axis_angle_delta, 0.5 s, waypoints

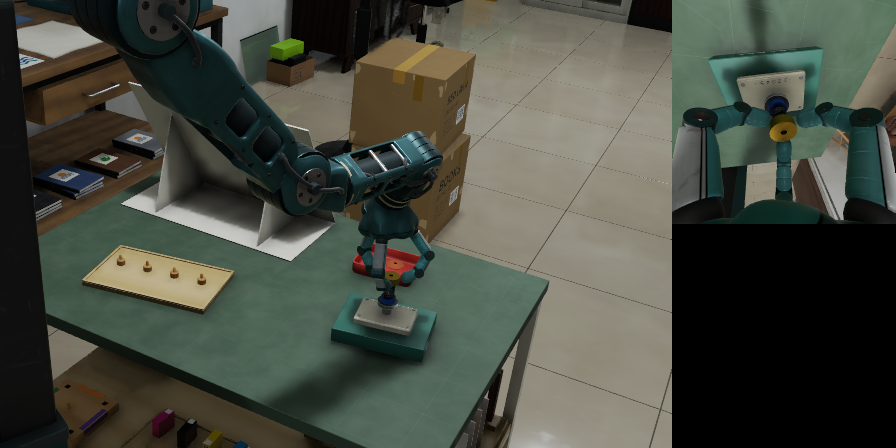R 561 73 104, 1 -22 -98, 4 -97 22, 34, tips 0 -26 136, 21 12 136, -22 13 136. Base. Camera -297 -812 871, 56 68 -47, 80 -60 7

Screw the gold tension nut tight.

position: 0.4 0.3 0.0; rotation: 0.01 0.01 1.00 67.7; gripper: 3.5; thumb: 0.0 0.0 0.0; index: 0.1 0.0 0.1; middle: 0.0 0.0 0.0
base: 0.0 0.0 0.0
